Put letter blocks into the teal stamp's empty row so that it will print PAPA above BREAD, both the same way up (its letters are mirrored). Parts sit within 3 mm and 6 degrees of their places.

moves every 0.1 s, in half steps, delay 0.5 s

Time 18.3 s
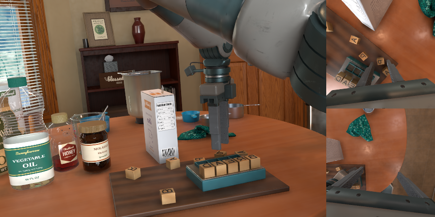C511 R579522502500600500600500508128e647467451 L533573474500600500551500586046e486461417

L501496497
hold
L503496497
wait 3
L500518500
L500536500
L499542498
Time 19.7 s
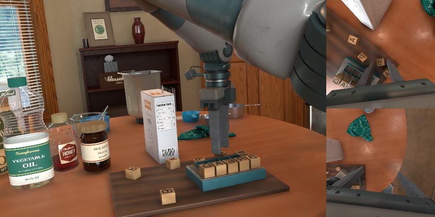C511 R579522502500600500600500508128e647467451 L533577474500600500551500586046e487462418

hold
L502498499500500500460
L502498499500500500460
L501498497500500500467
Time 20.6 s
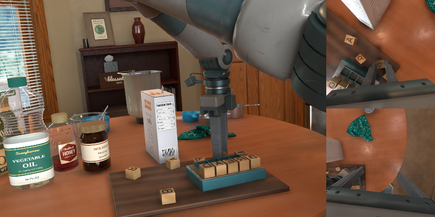C511 R579522502500600500600500508128e647467451 L533580474500600500551500586028e487465419

L503464497500504500500
L505456491500524500500
L506462483499550503500e487500488
L508470476498572501500
L509474473498584501500
L511478472500588500500
L510478470500590500500
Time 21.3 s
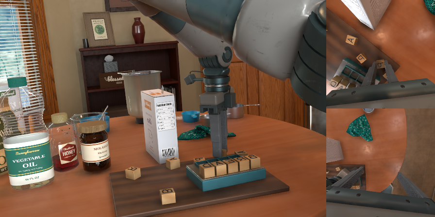C511 R579522502500600500600500508128e647467451 L533576474500600500553500585028e486462418

L510480470500590500500
L510482470498590501500
L512482471498590501500e484514493
L511484472498590501500
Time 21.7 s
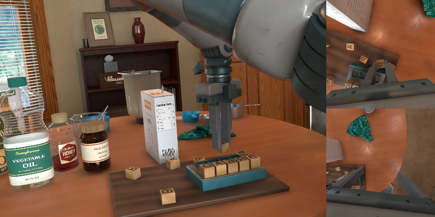C511 R579522502500600500600500508128e647467451 L534572470500600500580500560028e483463415

L511484472500590500500
L510486470500590500500
L512486470500590500500
L510488470498590501500e487514494
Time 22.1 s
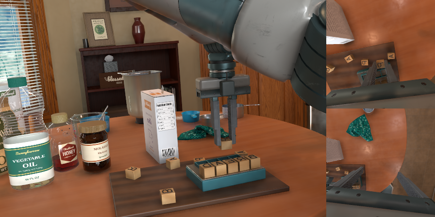C511 R579522502500600500600500508128e647467451 L535568465500600500600500508028e480463412

L511492472498588501500e485518495
L509496475500582500500
L508500477500568500500
L506504483500550500500
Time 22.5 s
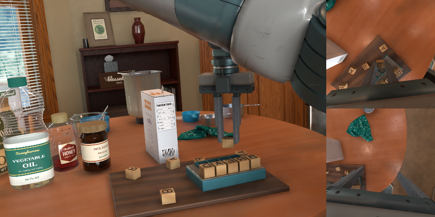C511 R579522502500600500600500508128e647467451 L537566461500600500589500454028e477465410

L505504490500530500500
hold
hold
hold
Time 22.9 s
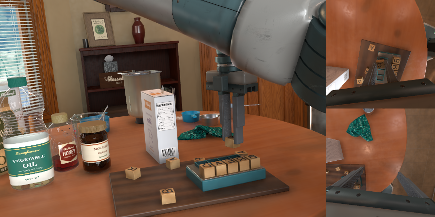C511 R579522502500600500600500508128e647468451 L538565456500600500551500414028e475467409

L503512497
L503524497
L503528497
L501522497
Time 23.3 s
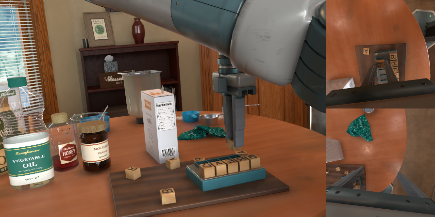C511 R579522502500600500600500508128e646468451 L539565454500600500530500405028e474468408

L502514499
L502508499
hold
hold
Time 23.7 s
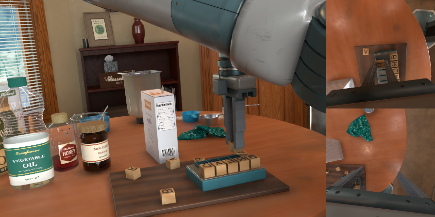C511 R579522502500600500600500508128e646468451 L539567454500600500530500405028e474468409

hold
L501500497
hold
hold
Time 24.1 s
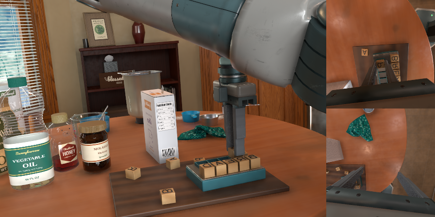C511 R579522502500600500600500508128e646468451 L539571454500600500530500405028e474470410

hold
L501500497
hold
L502502499
L502502499
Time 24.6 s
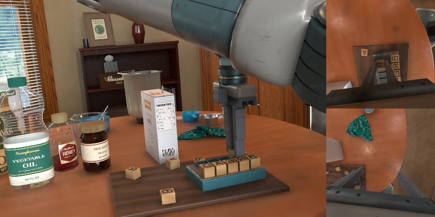C511 R579522502500600500600500508128e647468451 L539572454500600500530500405028e474470410

hold
L501500497
hold
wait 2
L502500499
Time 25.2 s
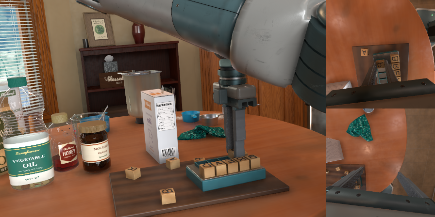C511 R579522502500600500600500508128e647468451 L539572454500600500530500405028e474470410

hold
hold
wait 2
L501498497500500500518
L501494497
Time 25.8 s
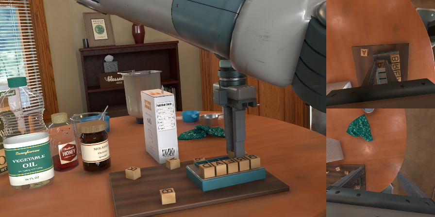C511 R579522502500600500600500508128e646468451 L539573454500600500530500405028e474471410

L501474497e496498495
L500456500500496500500
L485454506500476500500
L464468512500450500500
L445484517500426500500
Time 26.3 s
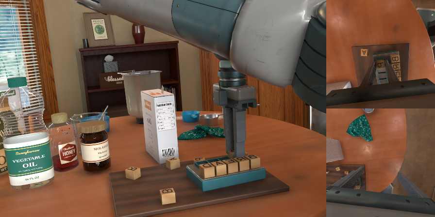C511 R579522502500600500600500508128e646468451 L539573454500600500530500405046e474471410

L435494521500414500500e476506473
L430498525501410502500e478510476
L430500525501410502500
L432502524501408502500
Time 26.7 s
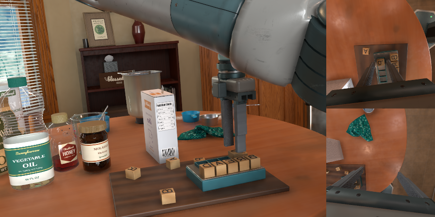C511 R579522502500600500600500508128e647467451 L538567454500600500534500406046e473469408

L432504524501408502500
L430506525501408502500
L430508525503410501500e487512488
L434512524503412501500e488516492
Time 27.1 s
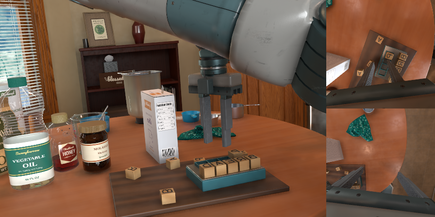C511 R579522502500600500600500508128e647468451 L527566458500600500575500433046e469469403

L437518520500416500500
L450524515500432500500
L464526512501450502500
L481518505501472502500
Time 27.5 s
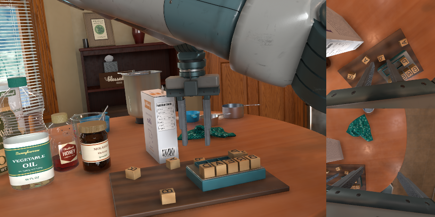C511 R579522502500600500600500508128e647468451 L514567463500600500599500485046e467469399

L493508503
hold
hold
hold
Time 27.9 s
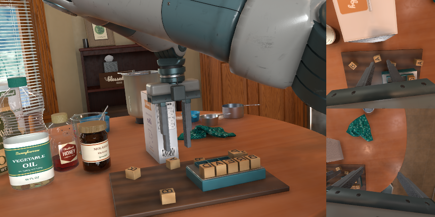C511 R579522502500600500600500508128e647468451 L503570467501600500593500536046e464472397

L502516499e507500512
L502534499e514496520
L501540497
L501530497
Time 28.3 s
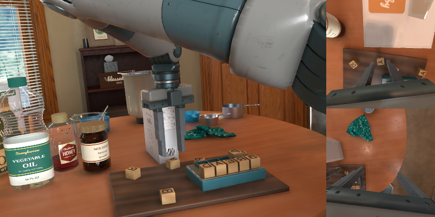C511 R579522502500600500600500508128e647468451 L500573468500600500588500547046e464472398

hold
L503504497
hold
hold
L502498499
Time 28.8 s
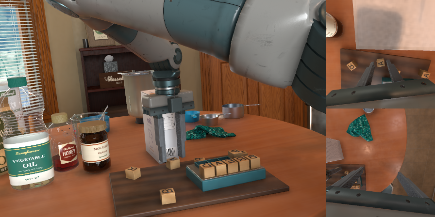C511 R579522502500600500600500508128e647468451 L500578468500600500588500547046e466472400

L502498499500500500460
L502496499500500500460
L501496497500500500460
L501496497500500500490
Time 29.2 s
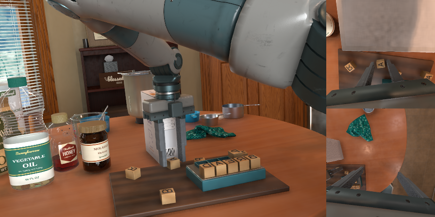C511 R579522502500600500600500508128e647468451 L500580468500600500588500547046e466472400

L501498497500500500490
L501498497500500500490
hold
hold
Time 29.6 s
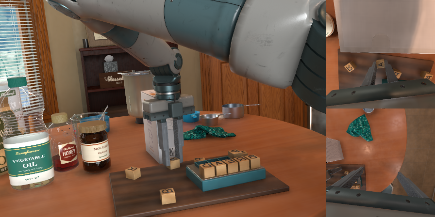C511 R579522502500600500600500508128e647468451 L500580468500600500588500547028e466473400

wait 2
L504480499
L506462498500504500500
L518454491500526500500
L533458481500550500500
L547466473500572500500
L556470472500584500500
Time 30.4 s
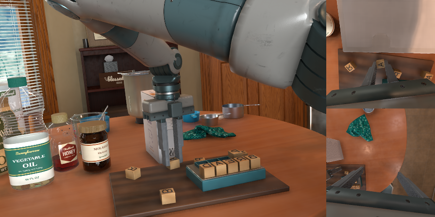C511 R579522502500600500600500508128e647468451 L500580468500600500588500547028e466473400

L559472470500590500500
L560474468498592501500
L560476468500592500500e506498509
L559478469500592500500e506500510
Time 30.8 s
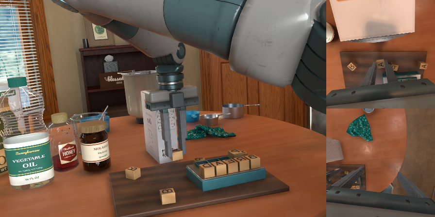C511 R579522502500600500600500508128e647468451 L503573466500600500596500529028e466470398

L559482469500592500500e507502512
L559484469498590501500e510500515
L557486469498588501500
L554490473497582499500
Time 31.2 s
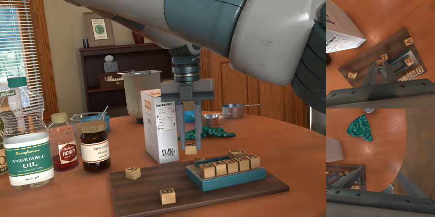C511 R579522502500600500600500508128e647468451 L514568461500600500597500474028e467467398

L544498476499570498500
L534504482500552500500
L521506488500530500500
hold
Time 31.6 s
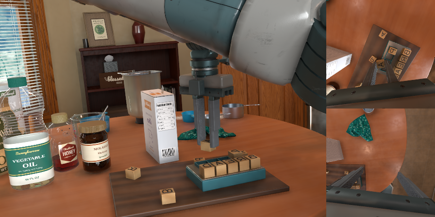C511 R579522502500600500600500508128e647468451 L524565455499600500567501426028e468467399

hold
hold
L502510499
L502522499
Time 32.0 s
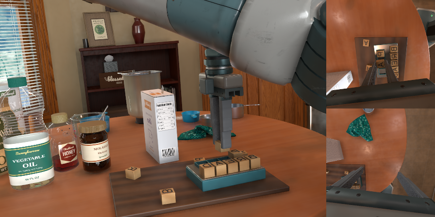C511 R579522502500600500600500508128e647468451 L531565452499600500532500405028e470466402

L502526499
L504522499
L503514497
L501508497
L501504497
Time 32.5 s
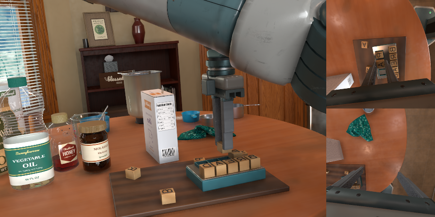C511 R579522502500600500600500508128e647468451 L532566451499600500529500404028e470466403

hold
hold
hold
hold
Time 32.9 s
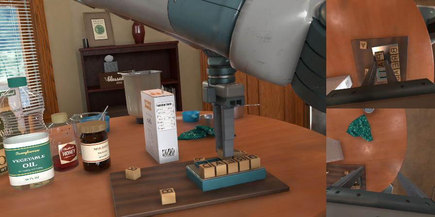C511 R579522502500600500600500508128e647468451 L532571452499600500529500404028e471468405

L502502499
hold
L501502497
L501500497
hold
L502500499
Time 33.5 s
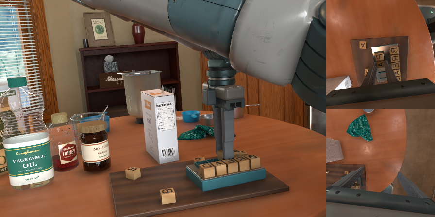C511 R579522502500600500600500508128e647468451 L532572451499600500529500404028e471469405

hold
hold
hold
hold
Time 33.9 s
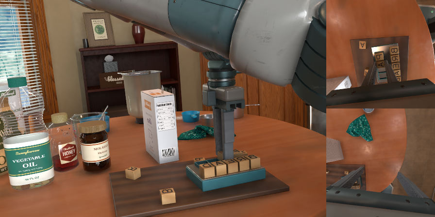C511 R579522502500600500600500508128e647468451 L532572451499600500529500404028e471469405

L503500497
hold
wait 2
L502498499500500500518
L502494499
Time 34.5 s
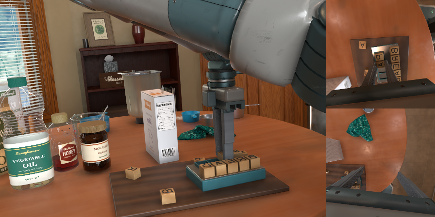C511 R579522502500600500600500508128e647468451 L532573452499600500529500404028e471469405

L502474499e495498493
L500454500502496499500
L493448505502478499500
L485458510500458500500
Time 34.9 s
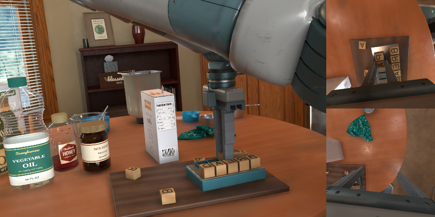C511 R579522502500600500600500508128e647468451 L532573451499600500529500404028e471469405

L478474520500438500500
L473488524500426500500
L469500525500420500500e498504501
L469504525500420500500
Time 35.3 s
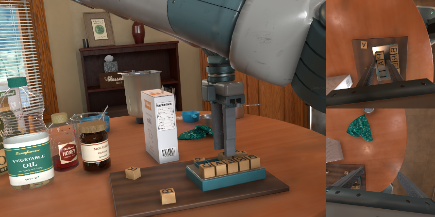C511 R579522502500600500600500508128e647468451 L532568452500600500531500405046e470468404

L469510525500420500500
L471514524501420502500
L471518524501422502500
L475524523501428502500
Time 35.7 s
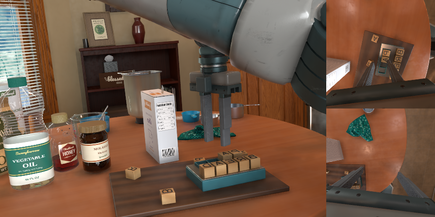C511 R579522502500600500600500508128e647468451 L527564455500600500564500424046e470465401

L479528519502442499500
L485532512502458499500
L491522506500476500500
hold
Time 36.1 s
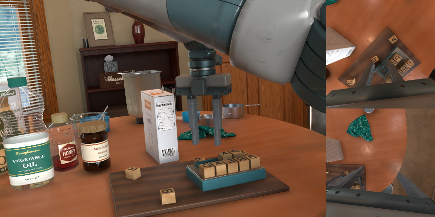C511 R579522502500600500600500508128e647467451 L522566460500600500593500464046e470465401

hold
hold
hold
hold
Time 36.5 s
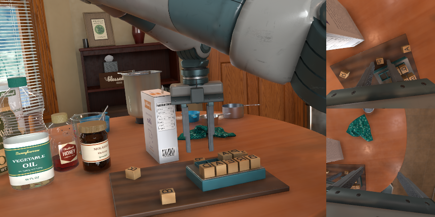C511 R579522502500600500600500508128e647467451 L518572464500600500600500498046e471466403

L502516499
L502534499e500524515
L501542497e501528519
L502532499e499522513
L501516497
hold
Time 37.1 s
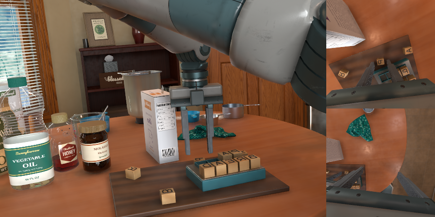C511 R579522502500600500600500508128e647467451 L517573464500600500600500500046e471467404

hold
hold
hold
L502498499500500500460
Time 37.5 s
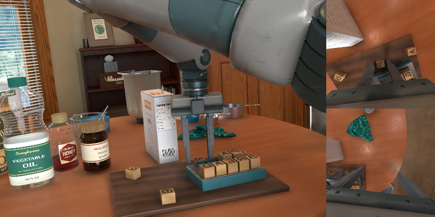C511 R579522502500600500600500508128e647467451 L517579464500600499600500500046e471470406

L502496499500500500460
L501496497500500500460
L501496497500500500490
L501498497500500500490
L502498499501500502490
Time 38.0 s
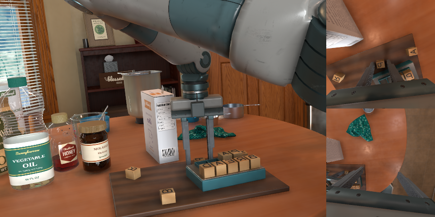C511 R579522502500600500600500508128e647467451 L517580464500600500600500500046e471471406

hold
hold
hold
L501480497
L503460497500502500500
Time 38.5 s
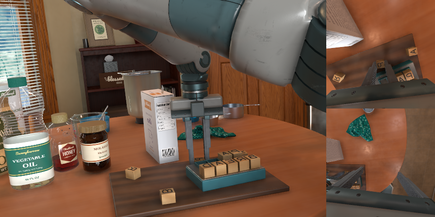C511 R579522502500600500600500508128e647467451 L517580464500600499600500500028e471471406

L507436491500518500500
L511424483500536500500
L514430475500558500500
L516444470498572501500
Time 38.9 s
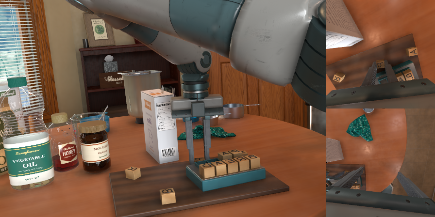C511 R579522502500600500600500508128e647467451 L517580464499600500600501500028e471470406

L517460467498580501500e490502485
L518470465498582501500e489508487
L518480465500584500500
L518488465500584500500
